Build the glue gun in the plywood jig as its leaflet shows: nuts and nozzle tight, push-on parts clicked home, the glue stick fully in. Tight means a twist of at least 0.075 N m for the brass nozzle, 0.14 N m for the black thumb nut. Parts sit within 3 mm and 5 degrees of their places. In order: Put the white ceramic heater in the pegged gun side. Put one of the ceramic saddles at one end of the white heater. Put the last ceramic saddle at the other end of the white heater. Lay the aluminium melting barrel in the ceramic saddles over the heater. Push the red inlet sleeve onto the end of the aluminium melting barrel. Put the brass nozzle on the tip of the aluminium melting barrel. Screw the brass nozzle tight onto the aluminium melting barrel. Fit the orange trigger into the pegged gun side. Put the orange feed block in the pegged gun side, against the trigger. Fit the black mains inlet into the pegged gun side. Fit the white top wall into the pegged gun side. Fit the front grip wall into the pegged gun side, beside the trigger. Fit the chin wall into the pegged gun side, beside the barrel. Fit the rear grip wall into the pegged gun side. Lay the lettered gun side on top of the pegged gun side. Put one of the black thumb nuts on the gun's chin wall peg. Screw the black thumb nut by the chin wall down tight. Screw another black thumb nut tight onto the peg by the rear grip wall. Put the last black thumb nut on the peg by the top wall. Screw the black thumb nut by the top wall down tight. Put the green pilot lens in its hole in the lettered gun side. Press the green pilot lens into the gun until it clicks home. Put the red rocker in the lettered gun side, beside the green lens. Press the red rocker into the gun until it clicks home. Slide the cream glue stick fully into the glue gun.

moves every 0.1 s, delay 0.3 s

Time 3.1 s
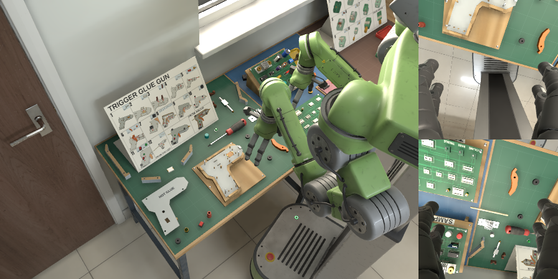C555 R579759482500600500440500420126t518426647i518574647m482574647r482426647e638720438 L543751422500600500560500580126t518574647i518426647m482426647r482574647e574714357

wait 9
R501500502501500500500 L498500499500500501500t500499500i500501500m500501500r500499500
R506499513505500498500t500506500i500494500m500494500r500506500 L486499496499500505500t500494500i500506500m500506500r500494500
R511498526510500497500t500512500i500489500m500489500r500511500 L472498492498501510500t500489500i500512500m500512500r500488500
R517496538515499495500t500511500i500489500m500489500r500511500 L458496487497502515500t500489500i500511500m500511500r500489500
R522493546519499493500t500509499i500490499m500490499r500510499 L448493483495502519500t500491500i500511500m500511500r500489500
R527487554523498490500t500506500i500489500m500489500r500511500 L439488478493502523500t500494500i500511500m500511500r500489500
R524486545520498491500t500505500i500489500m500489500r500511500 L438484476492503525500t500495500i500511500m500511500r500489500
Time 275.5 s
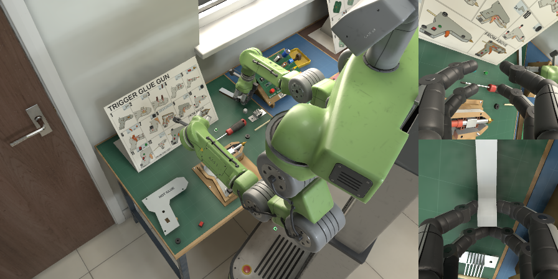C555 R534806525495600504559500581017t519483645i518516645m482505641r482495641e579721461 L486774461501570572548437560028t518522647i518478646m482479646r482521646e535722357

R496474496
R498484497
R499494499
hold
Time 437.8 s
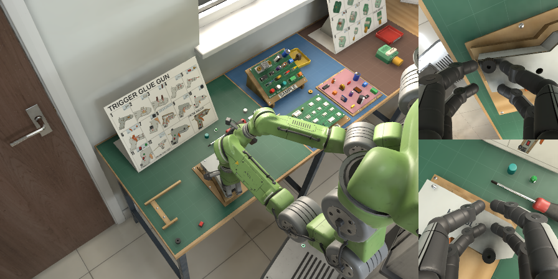C555 R513795453451585521538499593006t518489647i518510646m482511647r482489647e616734413 L516797408507600502471500596027t519522646i518478646m482479647r482521646e559730346

hold
R502503499 L499497503500476501500
R502500499 L498495505501452500500
R502497500 L496494505501441500500
R502493500 L494492504500443500500
R500486501502497499500r500499500 L493485499500461500500
R499483503505492498500r500502499 L489480492500480500500
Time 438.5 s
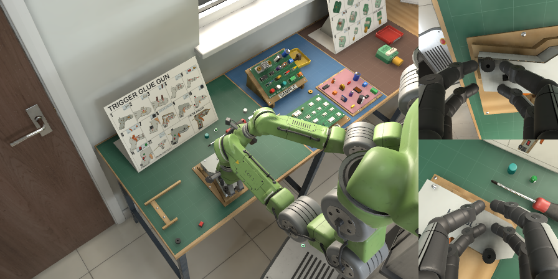C555 R514795453451585521538499593006t518489647i518510646m482511647r482489647e616734413 L515796409506600504442500581027t519522646i518478646m482479647r482522646e560729346

R497486507510484496500 L479485482500485500500
R496494511514476493500 L468495473499481500500
R494499514518469491500 L459503465499476500500
R493501517521464490500 L453507461499473500500
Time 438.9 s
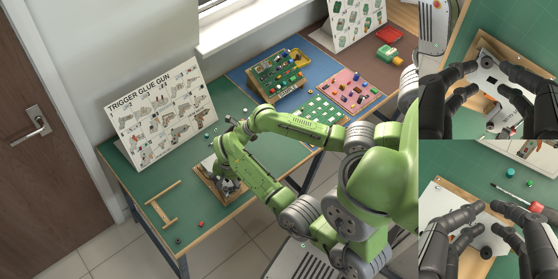C555 R513790454451585521533496594006t518489647i518510646m482511647r482487647e616732413 L511790409502600507407500536027t519522646i518478646m482479647r482522646e560725345

R493503517522462489500 L451510459499471500500
R494503517523461489500 L451510458500470501500
R495504517523461488500 L454512458500471502500
R495505517523461488500 L459514459500472502500
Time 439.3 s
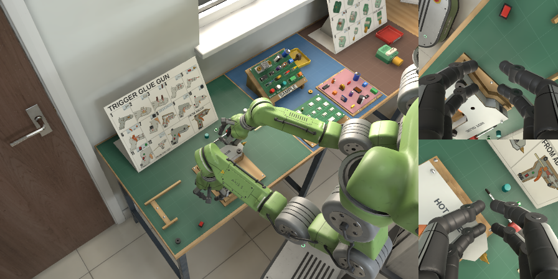C555 R511789461453585522483467593006t518489647i518510646m482511647r482489647e611732417 L492791393501600507400501498027t519522646i518478646m482479647r482522646e553725343

R494505517522460488500 L467516462500475501500
R494506517522460488500 L474517467500479501500t499501500i500499500m500498500r500501500
R494505517522461488500 L482516473499484501500
R494505516522460488500 L488513479499487501500m500499500r500501500
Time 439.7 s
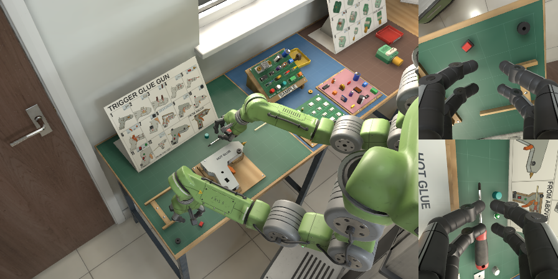C555 R508792468455586523432450554006t518489647i518510646m482511647r482489647e605733421 L474796376498600507409501458027t519522646i518478646m482479647r482522646e545726340

R494505517521460488500 L494507488500492501500
R495505517521461488500
R495505516521462488500
R495505515519464489500
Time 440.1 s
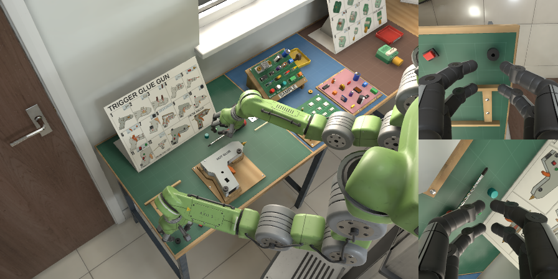C555 R505794475456586524410457491006t518489647i518510646m482511647r482489647e600732425 L466803365496600506421501439029t518522646i518478646m482477647r482522647e541727338

R496505513517468490500
R497503512514473491500
R497502509512478493500
R498501507509483495500
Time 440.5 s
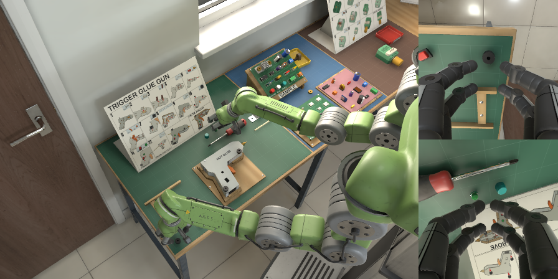C555 R502797482457587526425482436006t518489647i518510646m482511647r482489647e595731429 L466803365496600506421500438029t518522646i518478646m482477647r482523647e542727338

R500501503505491497500
R500499501502497499500
hold
hold
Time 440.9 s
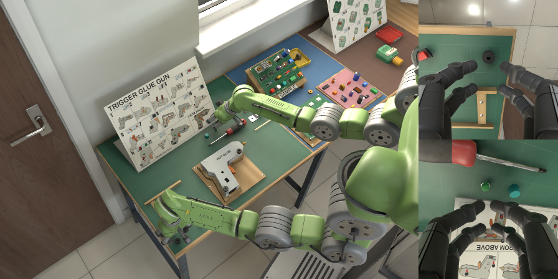C555 R501798485458587526445498417006t518489647i518510646m482511647r482489647e593731430 L466803365496600506421500438029t518522646i518478646m482477647r482523647e542727338

Re498492502 L501507499e497497501
L501514499
R501499500 L501516499
L502514500t500498500i500503500m500503500r500497500
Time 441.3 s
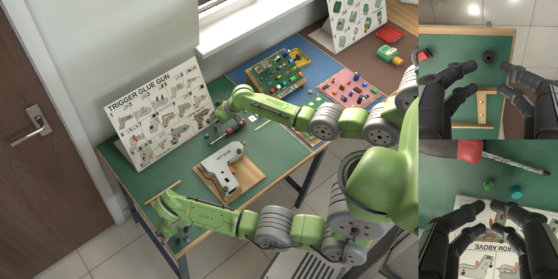C555 R501798486458587527447500415006t518489647i518510646m482511647r482489647e593730431 L466803365496600506421500438029t518522646i518478646m482477647r482523647e541727338

L501508500t500493500i500508500m500509500r500492500
Li500506500m500506500r500494500
Lt500496499i500506498m500506498r500494498
Lt500493498i500512496m500512496r500489496
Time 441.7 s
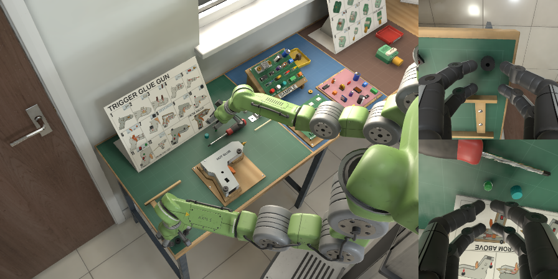C555 R501798486458587527447500415006t518489647i518510646m482511647r482489647e593729431 L466810365496600506421500438026t518521646i518479646m482479647r482521647e540728339

L501500500t500490496i500515494m500515494r500485494
Li500513496r500489496
Lt500490497i500513496
Lm500505498
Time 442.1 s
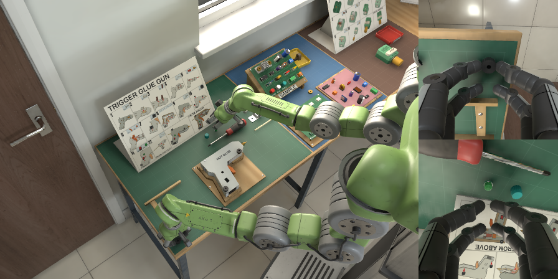C555 R501798486458587527447500415006t518489647i518510646m482511647r482489647e593729431 L466810365496600506421500438015t518516646i518485645m482487645r482513645e540728339

Li500513495r500495498
hold
hold
R502489496498503501500
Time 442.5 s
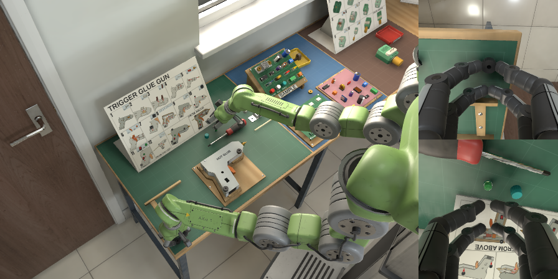C555 R501798486458587527447500415006t518489647i518510646m482511647r482489647e593729431 L466810365496600506421500438014t518515646i518486646m482494643r482507643e540728339

R503480492495507503500 L501498500
R504479483490515506500 L502487500
R506485472484523508500 L502476502500498500500
R508489463480530509500 L504471507500486499500
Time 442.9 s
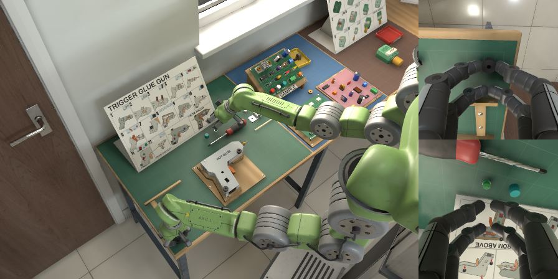C555 R501796485458587526444498417006t518489647i518510646m482511647r482489647e593729430 L466810365496600506421500438013t518515646i518486646m482494643r482506643e540728339

R510492458476534510500 L507474514500472498500
R510494455474536510500 L510480523500462497500
R510495454473537510500 L512485529500456497500
R509496454473537509500 L514489533500453497500
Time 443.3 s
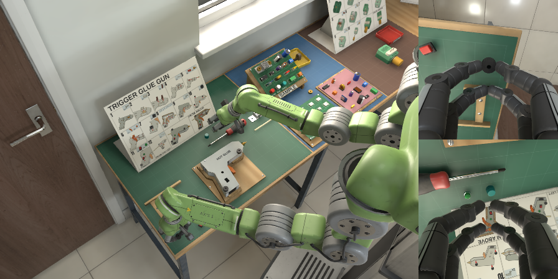C555 R503790472456587521421474445006t518489647i518510646m482511647r482489647e599729425 L467801367496600505430501428013t518515646i518486646m482494643r482506643e542725339

R510496453473537508500 L516492535500451497500
R510496452472537507500 L516494536500451497500
R510496453471537506500 L515495536500452497500
R510496453471537505500 L515496536500452498500e496493517
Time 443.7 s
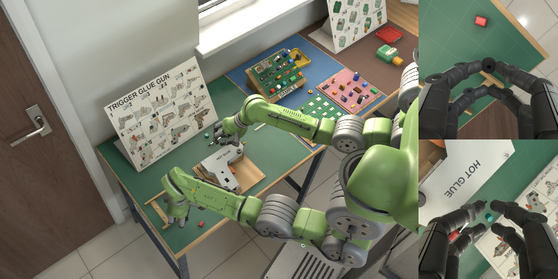C555 R507788453453587512413452505006t518489647i518510646m482511647r482489647e608730418 L472795379497600502487502401013t518515646i518486646m482494643r482506643e542720343

R510496453471536503500e517499490 L516496536500451498500e497496518
R509497455472535502500 L516496536500451498500e497499518
R509500458474533501500 L516496535499451498500e496499519
R508503464477529501500 L515496535499451499500e496498520
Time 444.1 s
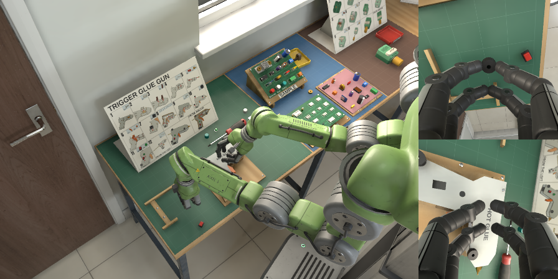C555 R511786430450586502441464572006t518489647i518510646m482511647r482489647e618729411 L479794397500600500561500421013t518515646i518486646m482494643r482506643e541716352

R507507470480524501500e506499498 L515496536498451500500e497499521
R505513481486516500500e505502498 L516496535498452500500
R503517490492509500500 L516495535498452500500
R501516497496504500500 L515496534498453500500
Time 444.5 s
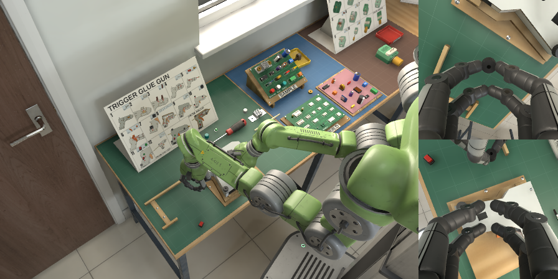C555 R514787416448585496475489596006t518489647i518510646m482511647r482489647e623729409 L485793410501600499596498471013t518515646i518486646m482494643r482506643e540715358

R501512499 L514496532498455500500
R501509500 L512496529498460500500
R501507499 L511496524499466500500
R501505499 L509497519499473501500
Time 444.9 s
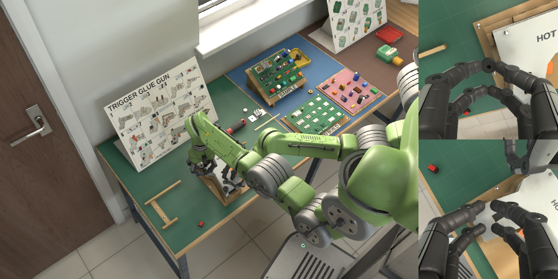C555 R515793413448585493487500599006t518489647i518510646m482511647r482489647e624730408 L491791424503600496592498538013t518515646i518486646m482494643r482506643e538711369

R502505499 L507498514499479501500
L504498508499488500500
L502499503500496500500
R501505499m500499500
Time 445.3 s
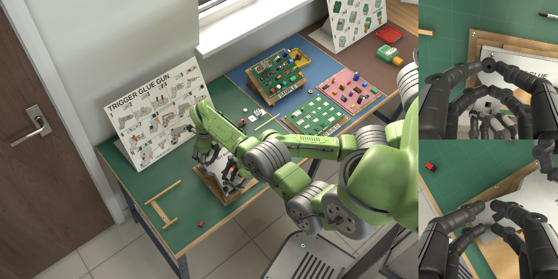C555 R515795413447585493487500599006t518489647i518510646m482511646r482489646e624731408 L495790434505600495566500575013t518515646i518486646m482494643r482506643e537705377

hold
R502505499
hold
L500500498
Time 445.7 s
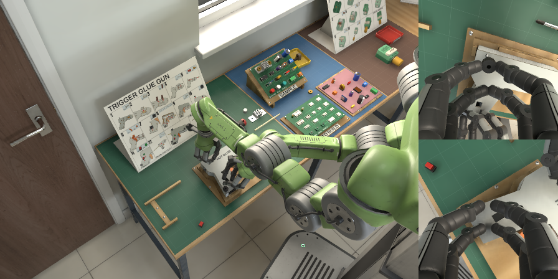C555 R515795413447585493487500599006t518489647i518510646m482511646r482489646e624731408 L496790436505600495561501580013t518515646i518486646m482494643r482506643e536704379

hold
hold
Rm500499501 L500499499
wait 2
Rr500501501
Re500500500 L500503499e500506499
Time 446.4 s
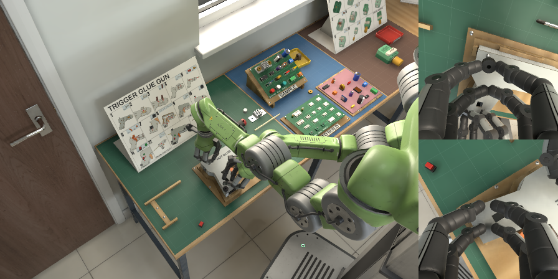C555 R515795413447585493487500599006t518489647i518510646m482511647r482489646e624731408 L496790435505600495561501579013t518515646i518486646m482494643r482506643e536704379

Re500499500 L499509498501500499500t500490495i500513495e500513498
L499513497
L500511498
L500508500
L501505500
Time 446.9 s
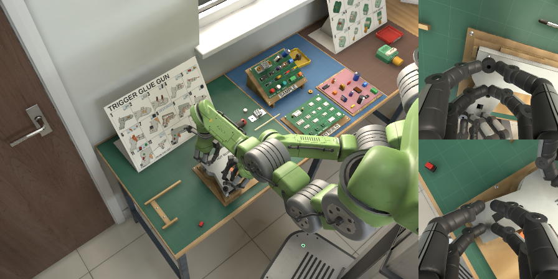C555 R515795413447585493487500599006t518489647i518510646m482511647r482489647e624730408 L495793435506600496561500579013t518515646i518485646m482494643r482506643e536707379

L500502500
hold
L500500499
Rr500500499 L500501499
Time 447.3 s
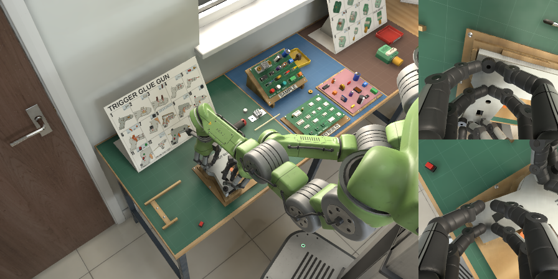C555 R515795413447585493487500599006t518489647i518510646m482511647r482489647e624730408 L495796435506600496561500579013t518515646i518485646m482494643r482506643e536709379

Rm500500499
L500501499
hold
hold
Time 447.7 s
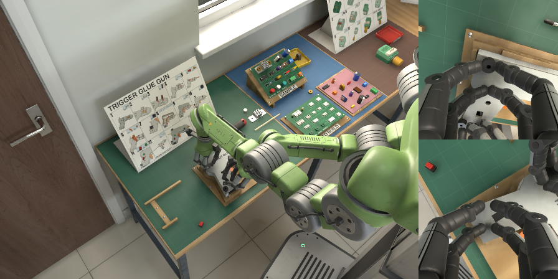C555 R515795413447585493487500599006t518489647i518510646m482511646r482489646e624730408 L495796435506600496561500579013t518515646i518485646m482494643r482506643e536709379

Rm500500501r500500501 L500501499500508500500
L499502498500517500500
L497502497500526500500
Rr500500501 L496502496500535500500
L494501496500547500500
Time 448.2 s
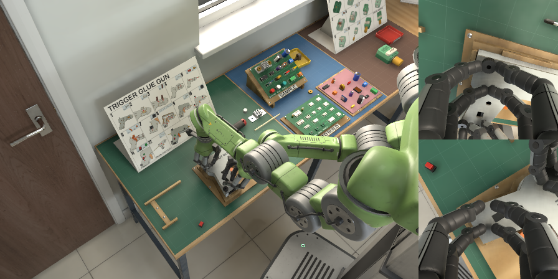C555 R515795413447585493487500599006t518489647i518510646m482511646r482489646e624730408 L495797435505600496567500575013t518515645i518485646m482494643r482506643e536710379

L492501497500555500500
Rr500499501 L491502499500559500500
Rm500499501 L492502501500560500500
L492501503500561500500
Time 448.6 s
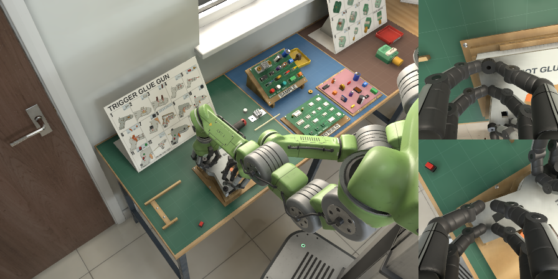C555 R515795413447585493487500599006t518489647i518510646m482511646r482490646e623730408 L493797434503600494593500537013t518515645i518486646m482494643r482506643e536711378

L493501504499561500500
Rr500499501 L495501506499561500500
L496502507500561500500
L498502508500561500500
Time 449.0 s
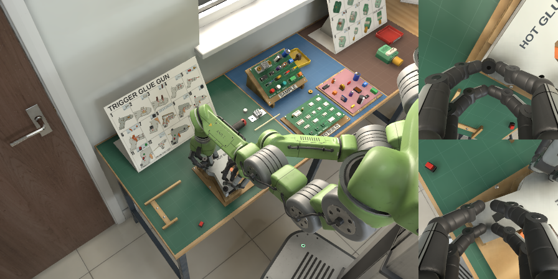C555 R515795413447585493487500599006t518489647i518510646m482511647r482489647e623730408 L489797434497600494584500445013t518515645i518486646m482494643r482506643e536715378

L500502508500560500500
L502501508500560500500
Rr500499500 L504502508500561500500
L506502507500561500500
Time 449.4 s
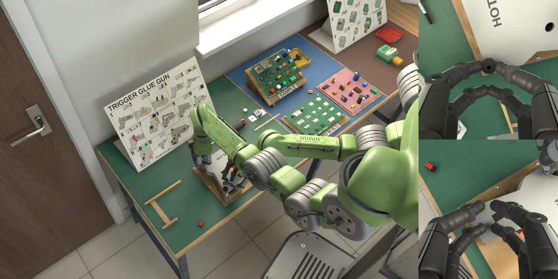C555 R515795413447585493487500599006t518489647i518510646m482511647r482489647e624730408 L487797437493600498522500403013t518515645i518486646m482494643r482506643e537717378

L507501506500560500500
Rm500501500 L508502504500560500500
L509502502500560500500
L510501500500560500500
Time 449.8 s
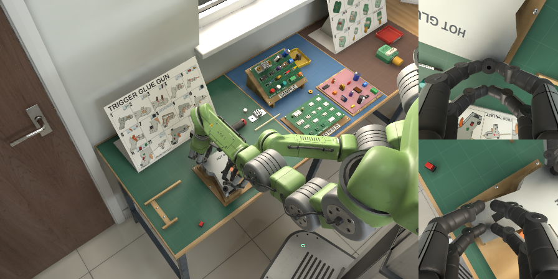C555 R515795413447585493487500599006t518489647i518510646m482510647r482489647e624730408 L488797441495600504432499427013t518515645i518486646m482494643r482506643e537720378

Rr500499501 L510502498500560500500
L509502497500561500500
L509502495500560500500t500491497
L508501493500560500500
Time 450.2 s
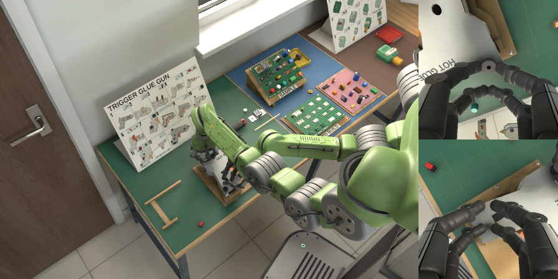C555 R515795413447585493487500599006t518489647i518510646m482511646r482489646e624730408 L492797442499600507400499504013t518515645i518486646m482494643r482506643e538722377

L506502492500556499500
Rr500498501 L503502494500536499500
L501501497500514500500
hold
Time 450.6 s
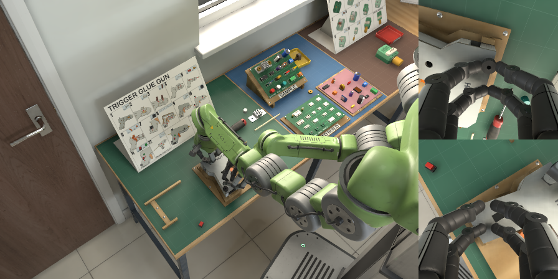C555 R515795413447585493487500599006t518489647i518510646m482511646r482489646e624730408 L496797441504600505439499579013t518515646i518486646m482494643r482506643e538723376

hold
Rm500500501 L500501499500500499500t500495498i500507498m500503499r500497499
L500500499500496499500t500500499i500501500m500501500r500499500
L498500502500475499500t500501500i500499500m500499500r500501500
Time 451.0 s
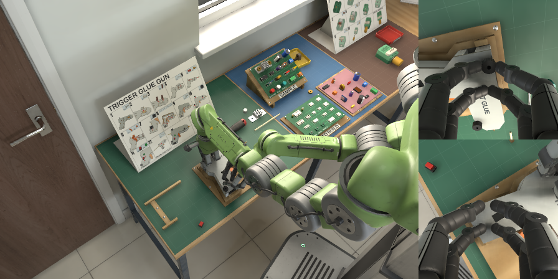C555 R515795413447585493487500599006t518489647i518510646m482511646r482489646e623730408 L496797440505600504458499591013t518515646i518486646m482494643r482506643e538724376

Rm500501501 L496499504499453499500t500501500i500498500m500498500r500502500
L494499505499442499500t500502500i500498500m500498500r500502500
L493499504500440500500t500502500i500497500m500497500r500503500
L492499502500440500500t500504500i500496500m500491502r500509502
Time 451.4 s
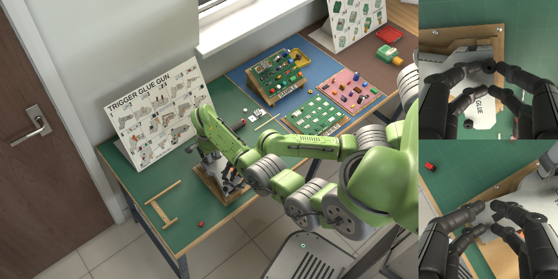C555 R515795413447585493487500599006t518489647i518510646m482511646r482489646e624730408 L495797441505600505430500572017t518517646i518484646m482493643r482508643e538722377

L492499500500440500500i500496500m500489502r500510502
L492499498500440500500m500491502r500509502
L493500497500440501500t501500501m500494502r500506502
L493500495500440500500i500499500
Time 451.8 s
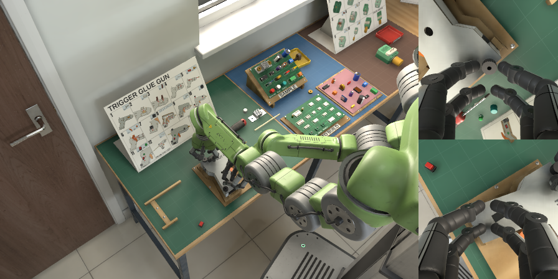C555 R515795413447585493487500599006t518489647i518510646m482511646r482489646e624730408 L492797442500600507400501493025t518521646i518480646m482485645r482515644e537720377

L494499494500440500500m500498501r500502501
Rm500502501 L495499492500440500500
L498500492499440500500m500499500
L499499491499440500500t500501500e499496502
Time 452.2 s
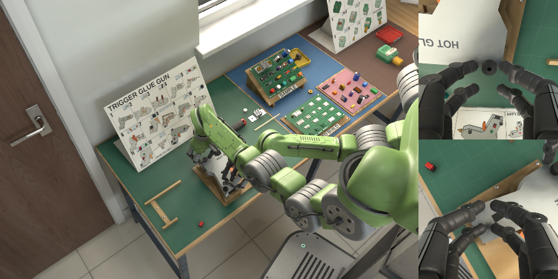C555 R515795413447585493487500599006t518489647i518510646m482511646r482489646e624730408 L488797440495600504441500419027t519521647i518478646m482479647r482521646e537718377

L501499492500440500500e499496502
Rr500498502 L503499491500441500500
L504499492500441500500
L506500492499440500500e499498501
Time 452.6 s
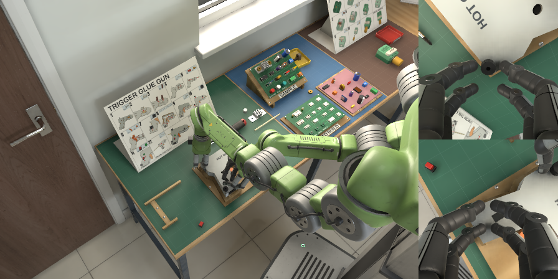C555 R515795413447585493487500599006t518489647i518510646m482511646r482489646e624730408 L488797437494600498523500403028t519522647i518478646m482478647r482521646e537716378

L507500494499440500500e499499502
L508500496499440500500
Rr500497501 L508499498500440500500
L509500500500440500500
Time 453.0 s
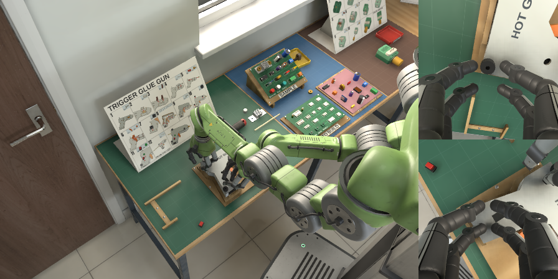C555 R515795413447585493487500599006t518489647i518510646m482511647r482490647e624730408 L490797434498600494589499455028t519522647i518478646m482478647r482521646e537715378

L509500501500440500500
Rr500497501 L508499503500440500500
L507499504499440500500t500496500i500502500m500503500r500498500
Rr500497501 L505499506499440500500t500494500i500508500m500505500r500495500
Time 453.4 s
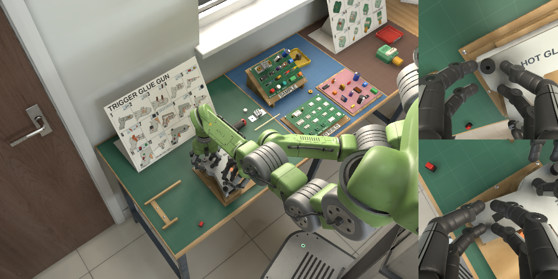C555 R515795413447585493487500599006t518489647i518510646m482511647r482489647e624730408 L494797434503600494592499539028t519522647i518478646m482478647r482521646e536710379

L504499507500444500500t500494500i500509500m500505500
L503500504500464500500t500494500i500505500m500505500r500495500
L501500500500490500500t500495500i500499500m500505500r500495500
L499500496500522500500t500498500i500502500m500501500r500499500
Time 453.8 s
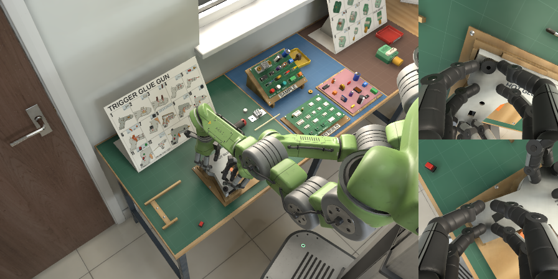C555 R515795413447585493487500599006t518489647i518510646m482511646r482489646e624730408 L496797436507600498532500595017t519517647i518484647m482482647r482518647e535706380

L498500493500547500500t500496498i500508497m500505498r500496498
L496500492500559500500t500493496i500514495m500509496r500491496
L494500493500561500500t499490495i500516494m500511495r500489495
L493500495501561500500r500492497
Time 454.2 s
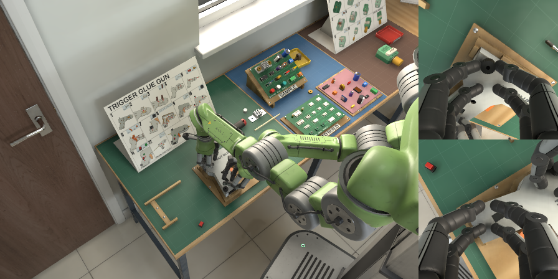C555 R515795413447585493487500599006t518489647i518510646m482511646r482489646e624730408 L496797436507600497542500591016t519515648i518483647m482486647r482514646e535707380

Rm500503502r500497502 L493500496501561500500
L492499498500561500500
L492499500500561500500
L493499503500561500500
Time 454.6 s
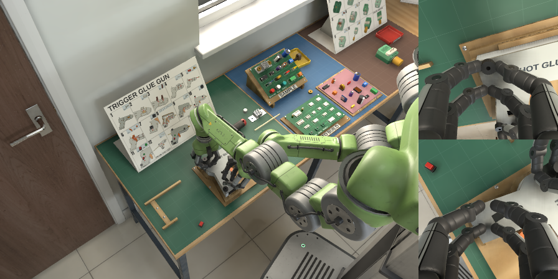C555 R515795413447585493487500599006t518489647i518510646m482511646r482489646e624730408 L493797433501600493599500515013t518514646i518485647m482494643r482507643e536712379

Rm500503501 L493500504500561500500
L495499505500561500500
L496499506501561500500
L498500507501561500500
